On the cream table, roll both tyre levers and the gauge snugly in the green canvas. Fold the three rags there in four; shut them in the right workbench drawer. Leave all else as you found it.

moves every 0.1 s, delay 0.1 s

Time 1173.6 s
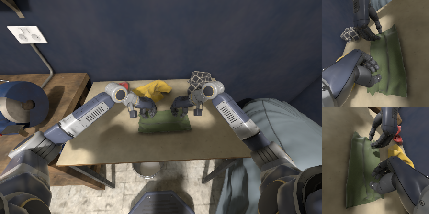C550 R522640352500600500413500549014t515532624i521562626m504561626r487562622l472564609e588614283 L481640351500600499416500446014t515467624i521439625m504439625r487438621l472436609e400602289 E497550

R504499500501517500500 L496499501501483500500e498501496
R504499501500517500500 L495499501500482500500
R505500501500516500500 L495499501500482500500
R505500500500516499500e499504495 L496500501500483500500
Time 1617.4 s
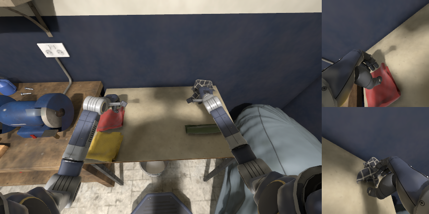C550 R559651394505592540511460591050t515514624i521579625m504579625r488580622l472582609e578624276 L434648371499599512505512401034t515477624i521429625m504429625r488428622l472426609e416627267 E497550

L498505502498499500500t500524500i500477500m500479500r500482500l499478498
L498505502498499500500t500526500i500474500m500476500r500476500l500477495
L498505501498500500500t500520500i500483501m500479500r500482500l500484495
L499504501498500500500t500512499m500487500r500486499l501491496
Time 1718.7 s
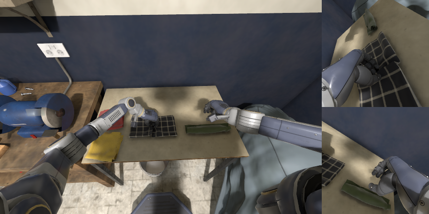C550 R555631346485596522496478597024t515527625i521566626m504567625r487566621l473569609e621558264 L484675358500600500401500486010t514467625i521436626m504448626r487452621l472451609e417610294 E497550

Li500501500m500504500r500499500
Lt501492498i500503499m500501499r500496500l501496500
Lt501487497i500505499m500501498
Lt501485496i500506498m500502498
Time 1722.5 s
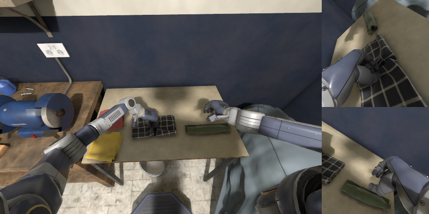C550 R555631346485596522496478597024t515527625i521566626m504567625r487566621l473569609e621559264 L484675358500600500401500486001t515462624i521443624m503448626r487450621l473448609e417610294 E497550

L499498499
L500496498
L500494498t502479491m501509496l500501500
L500492498r500501500
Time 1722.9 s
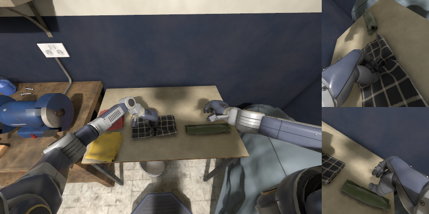C550 R555631346485597522496478597024t515527625i521566626m504567625r487566621l473569609e621558263 L484674357500600500401500487000t515460624i521443624m503448626r487450621l473448609e416610293 E497550

L500490499
L500490499t502480492
L499485499i500508497
L499479499500500499500
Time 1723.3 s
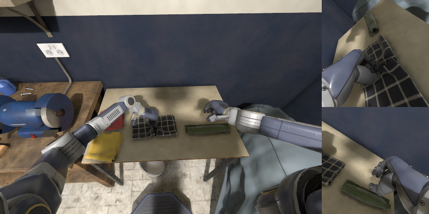C550 R555631346485596522496478597024t515527625i521566626m504567625r487566621l473569609e621558263 L484670357500600500401500486000t516460624i521443624m503448626r487450621l473449609e415608294 E497550

L499477499
L499477499500500499500
L499477499500500499500e493491503
L499476499500500498500
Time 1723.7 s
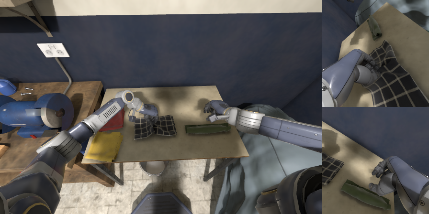C550 R555631346485596522496478597024t515527625i521566626m504567625r487566621l473569609e621558263 L484659357501600500401501486000t516460624i521443624m503447627r487450621l473449609e412606294 E497550

L499476499
L500477499500500499500
L499477499500500499500
L499477499500500499500
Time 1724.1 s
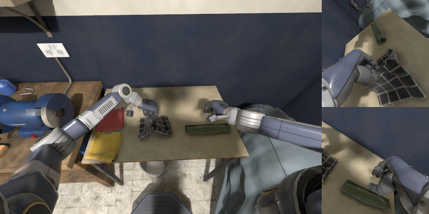C550 R555631346485596522496478597024t515527625i521566626m504567625r487566621l473569609e621558263 L484650357503600500401503486000t516460624i521443624m503447627r487450621l473449609e410603295 E497550

L499477499500500499500
L499477499500500498500e495490504
L500477498
L499477499501500499500
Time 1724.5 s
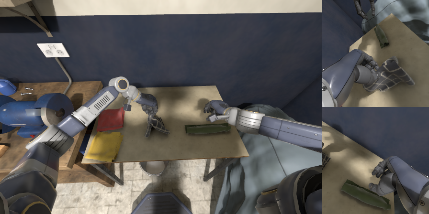C550 R555631346485596522496478597024t515527625i521566626m504567625r487566621l473569609e621558263 L484640357505600500401505486000t516460624i521443624m503447627r487450621l473449609e408599297 E497550

L499477499
L499478499500500499500
L500486499
L500495499
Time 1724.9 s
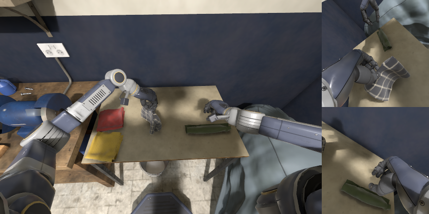C550 R555631346485596522496478597024t515527625i521566626m504567625r487566621l473569609e621558263 L484631357506600501401506486000t516460624i521443624m503447627r487450621l473449609e407596298 E497550

hold
hold
hold
hold
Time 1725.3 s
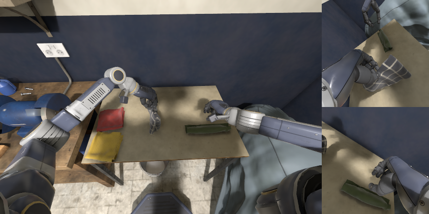C550 R555631346485597522496478597024t515527625i521566626m504567625r487566621l473569609e621558263 L484630357506600501401506486000t516460624i521443624m503447627r487450621l473449609e407596298 E497550

hold
hold
hold
hold
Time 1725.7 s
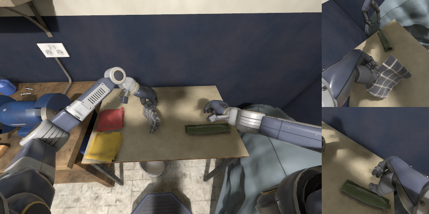C550 R555631346485596522496478597024t515527625i521566626m504567625r487566621l473569609e621558263 L484630357506600501401506486000t516460624i521443624m503447627r487450621l473449609e407596298 E497550

hold
hold
hold
hold
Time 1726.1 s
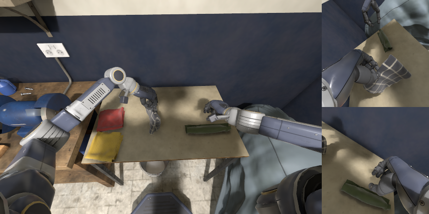C550 R555631346485596522496478597024t515527625i521566626m504567625r487566621l473569609e621558263 L484630357506600501401506486000t516460624i521443624m503447627r487450621l473449609e407596298 E497550

hold
hold
hold
hold
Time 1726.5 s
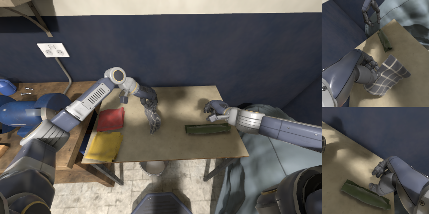C550 R555631346485596522496478597024t515527625i521566626m504567625r487566621l473569609e621558263 L484630357506600501401506486000t516460624i521443624m503447627r487450621l473449609e407596298 E497550

hold
hold
hold
hold
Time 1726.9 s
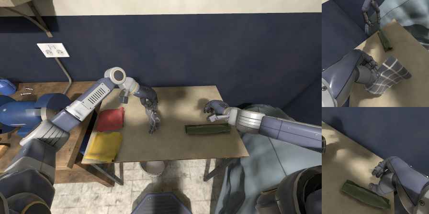C550 R555631346485596522496478597024t515527625i521566626m504567625r487566621l473569609e621558263 L484630357506600501401506486000t516460624i521443624m503447627r487450621l473449609e407596298 E497550

hold
hold
hold
hold
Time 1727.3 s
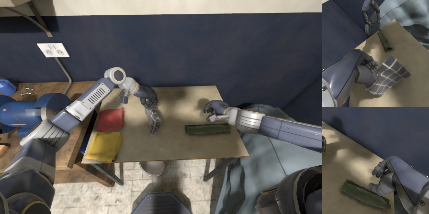C550 R555631346485596522496478597024t515527625i521566626m504567625r487566621l473569609e621558263 L484630357506600501401506486000t516460624i521443624m503447627r487450621l473449609e407596298 E497550

hold
hold
hold
hold
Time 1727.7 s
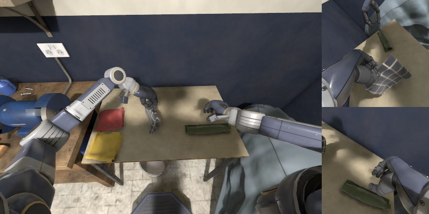C550 R555631346485596522496478597024t515527625i521566626m504567625r487566621l473569609e621558263 L484630357506600501401506486000t516460624i521443624m503447627r487450621l473449609e407596298 E497550

hold
hold
hold
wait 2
L495499502501494498500
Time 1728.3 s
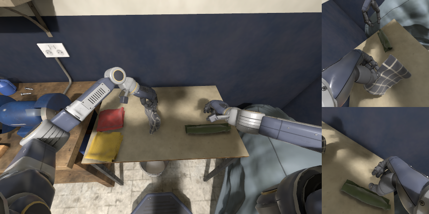C550 R555631346485596522496478597024t515527625i521566626m504567625r487566621l473569609e621558263 L484630357506600501401506486000t516460624i521443624m503447627r487450621l473449609e407596298 E497550

L492498505502487497500
L490497506502484497500
L490498506502485497500e490504490
L490498506502485497500
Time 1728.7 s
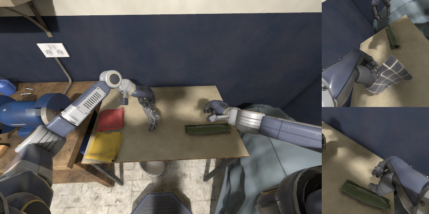C550 R555631346485596522496478597024t515527625i521566626m504567625r487566621l473569609e621558263 L480630361510599505407511466000t515460624i521443624m503447627r487450621l473449609e403599293 E497550

L491498506502485497500
L491498506502485497500
L491498506502485497500
L491498507502485497500
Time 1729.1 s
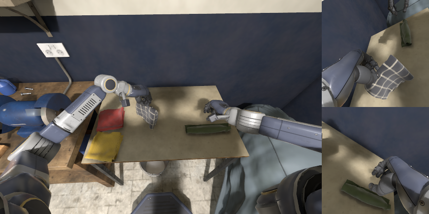C550 R555631346485596522496478597024t515527625i521566626m504567625r487566621l473569609e621558263 L477629364513599510417516446000t515460624i521443624m503447627r487450621l473449609e400602289 E497550

L491498506501485497500
L491498506501485498500
L491498506502485498500e498503494
L493500506502485498500e499503496
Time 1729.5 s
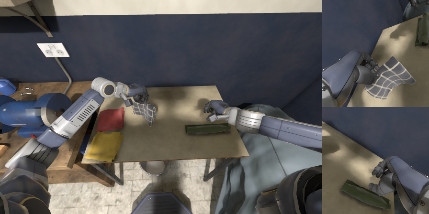C550 R555631346485596522496478597024t515527625i521566626m504567625r487566621l473569609e621558263 L473629368514598515433520429000t515460624i521443624m503447627r487450621l473449609e399604285 E497550

L495502506501486499500e503504499
L496503506500486500500
L496502506500486500500
L496502505500486500500
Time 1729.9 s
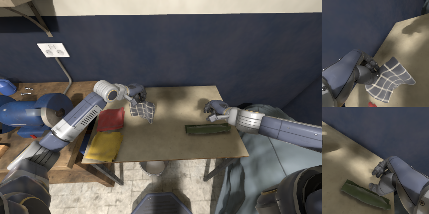C550 R555631346485597522496478597024t515527625i521566626m504567625r487566621l473569609e621558263 L471630371511598519452521415000t515460624i521443624m503447627r487450621l473449609e400607285 E497550

L496503505500486501500
L496503506500486501500m502510495
L496503506500486500500
L496502506501486500500
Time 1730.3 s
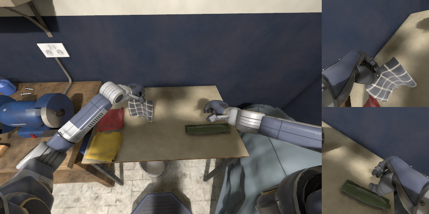C550 R555631346485597522496478597024t515527625i521566626m504567625r487566621l473569609e621558263 L469631374506598520471521407000t515460624i521443624m504447627r487450621l473449609e404609286 E497550

L496503505501486500500
L495503505500486500500e509500507
L496502506500486500500
L496502506500486500500
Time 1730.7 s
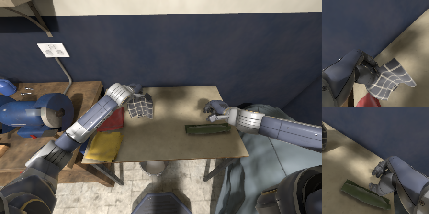C550 R555631346485596522496478597024t515527625i521566626m504567625r487566621l473569609e621558263 L467633377502598521489521403000t515460624i521443624m504447627r487450621l473449609e408610288 E497550

L496504504500487500500
L498509493502492501500
L500515481504497501500
L500518475505500500500
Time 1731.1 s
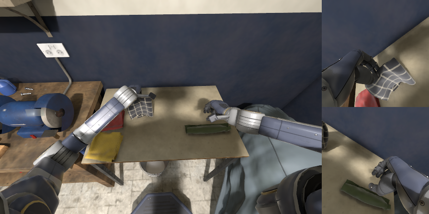C550 R555632346485597521496478597024t515527625i521566626m504567625r487566621l473569609e621558263 L466637375499597524501524403000t515460624i521443624m504447627r487450621l473449609e411615285 E497550

L500518475505500500500e498519472
L501517477506500500500
L501517479507500500500
L501517479507500500500
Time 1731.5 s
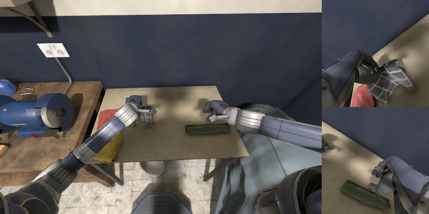C550 R555631346485596522496478597024t515527625i521566626m504567625r487566621l473569609e621558263 L467646364499594534501534406000t515460624i521443624m504447627r487450621l473449609e411624271 E497550

L500516479507500500500
L500516479508500501500
L501515480507500501500e511513463
L501509488504501500500e506506479
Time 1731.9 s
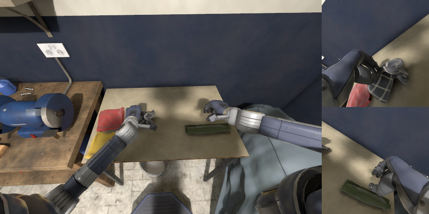C550 R555631346485596522496478597024t515527625i521566626m504567625r487566621l473569609e621558264 L467652357499590543501543410000t515460624i521443624m504447627r487451621l473449609e416631253 E497550

L500503496e501501494
L499501499500500500500
hold
L499499499
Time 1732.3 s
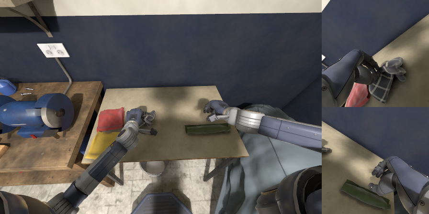C550 R555632346485597522496478597024t515527625i521566626m504567625r487566621l473569609e621559264 L467653356499590544501544410000t515460624i521443624m504447627r487451621l473449609e416632251 E497550

hold
hold
hold
L499498499499500500500
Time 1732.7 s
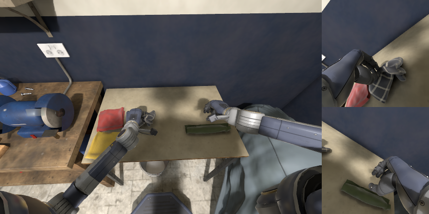C550 R555631346485596522496478597024t515527625i521566626m504567625r487566621l473569609e621559264 L467652357499590544501544410000t515460624i521443624m504447627r487451621l473449609e416632252 E497550

L499490499495500500500
L499482500491499499500
L499478501490500499500
L500477500490500500500
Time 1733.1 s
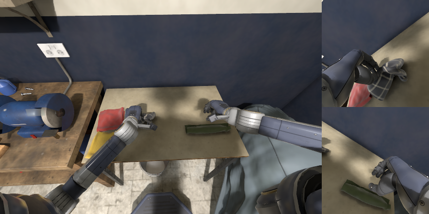C550 R555632346485596522496478597024t515527625i521566626m504567625r487566621l473569609e621559264 L467646357499594534501534406000t515460624i521443624m504447627r487451621l473449609e414629260 E497550

L500477500489500500500
L500478499489500499500
L501481495491500499500
L501485491492500500500e496488520
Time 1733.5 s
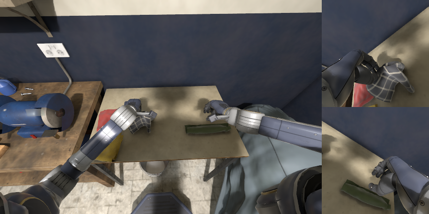C550 R555632346485597522496478597024t515527625i521566626m504567625r487566621l473569609e621559263 L468637355500598519502519402000t515460624i521443624m504447627r487451621l473449609e412623273 E497550

L501487489492500500500
L501487489492500500500
L501487489492500500500
L501488490493500500500
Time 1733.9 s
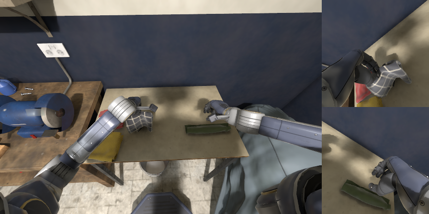C550 R555631346485596522496478597024t515527625i521566626m504567625r487566621l473569609e621558263 L469631350500600506502506400000t515460624i521443624m504447627r487451621l473449609e411619280 E497550

L500492493
hold
hold
hold
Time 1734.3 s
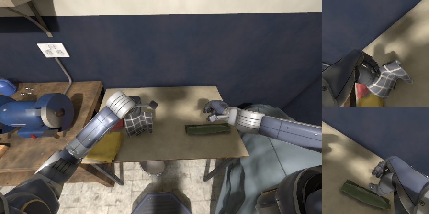C550 R555631346485596522496478597024t515527625i521566626m504567625r487566621l473569609e621558263 L469630349500600504502504400000t515460624i521443624m504447627r487451621l473449609e412618282 E497550

hold
hold
hold
hold
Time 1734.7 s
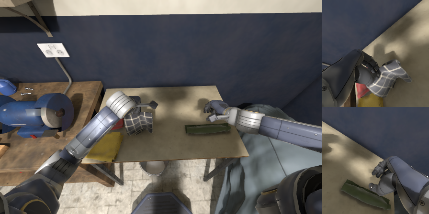C550 R555631346485596522496478597024t515527625i521566626m504567625r487566621l473569609e621558263 L469630349500600504502504400000t515460624i521443624m504447627r487451621l473449609e412618282 E497550

hold
hold
hold
hold
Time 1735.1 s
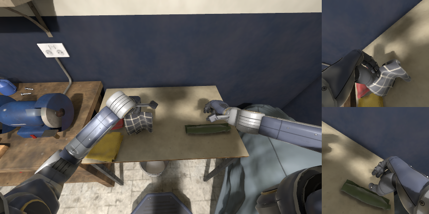C550 R555631346485596522496478597024t515527625i521566626m504567625r487566621l473569609e621558263 L469630349500600504502504400000t515460624i521443624m504447627r487451621l473449609e412618282 E497550

hold
hold
hold
hold
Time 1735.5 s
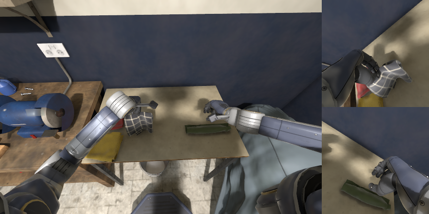C550 R555631346485596522496478597024t515527625i521566626m504567625r487566621l473569609e621558263 L469630349500600504502504400000t515460624i521443624m504447627r487451621l473449609e412618282 E497550

hold
hold
hold
hold
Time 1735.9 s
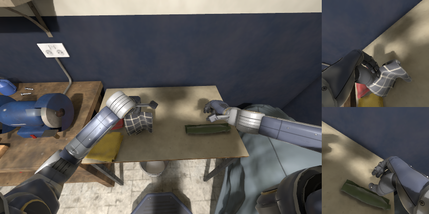C550 R555631346485596522496478597024t515527625i521566626m504567625r487566621l473569609e621558263 L469630349500600504502504400000t515460624i521443624m504447627r487451621l473449609e412618282 E497550

hold
hold
hold
hold
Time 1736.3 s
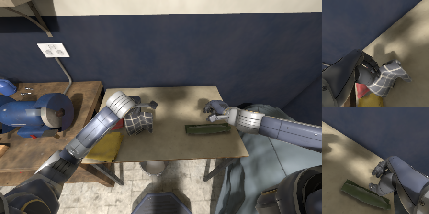C550 R555631346485596522496478597024t515527625i521566626m504567625r487566621l473569609e621558263 L469630349500600504502504400000t515460624i521443624m504447627r487451621l473449609e412618282 E497550

hold
hold
hold
hold
hold
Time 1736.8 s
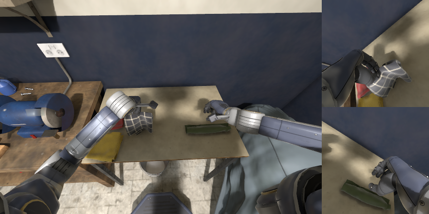C550 R555631346485596522496478597024t515527625i521566626m504567625r487566621l473569609e621558263 L469630349500600504502504400000t515460624i521443624m504447627r487451621l473449609e412618282 E497550

hold
hold
hold
hold
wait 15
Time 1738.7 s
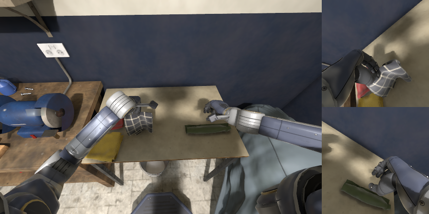C550 R555631346485596522496478597024t515527625i521566626m504567625r487566621l473569609e621558263 L469630349500600504502504400000t515460624i521443624m504447627r487451621l473449609e412618282 E497550

hold
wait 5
L502501485
L505502471500499500500
L506502465e502510485
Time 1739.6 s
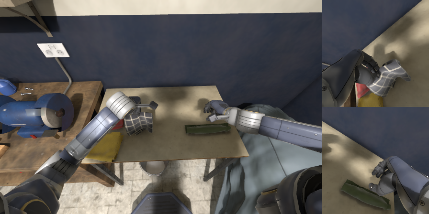C550 R555631346485597522496478597024t515527625i521566626m504567625r487566621l473569609e621558263 L469630345500600504502504400000t515460624i521443624m504447627r487451621l473449609e412620278 E497550

L506501465500499500500e501510486
L505502465500499500500e503510485
L505502466500499500500e504510484
L506502466500499500500e505510484
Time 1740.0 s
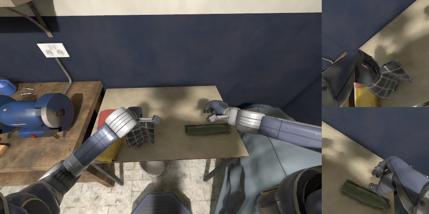C550 R555631346485596522496478597024t515527625i521566626m504567625r487566621l473569609e621558264 L472631330500600505504505400000t515460624i521443624m504447627r487451621l473449609e413624272 E497550

L505503465500499500500e505510484
L503507466e502510479
L502511467e498508475
L501513467e493503477
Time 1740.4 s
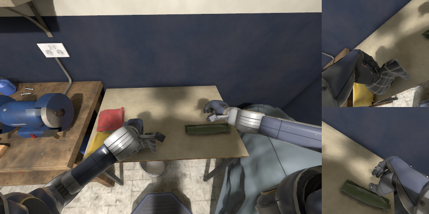C550 R555631346485596522496478597024t515527625i521566626m504567625r487566621l473569609e621558264 L474634316500600505505505400000t515460624i521443624m504447627r487451621l473449609e414628262 E497550

L501513467e487498485
L501513467e483493493
L501515469499500500500
L501521479498500500500
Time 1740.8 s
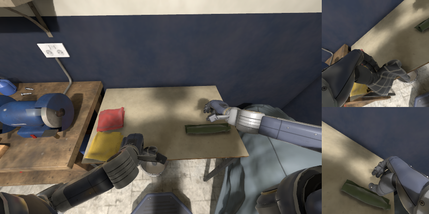C550 R555631346485596522496478597024t515527625i521566626m504567625r487566621l473569609e621559264 L475640302500600506505506400000t515460624i521443624m504447627r487451621l473449609e407626258 E497550

L500527490497500500500
L500530495497500500500
L499530495498500500500
L499530495498500500500
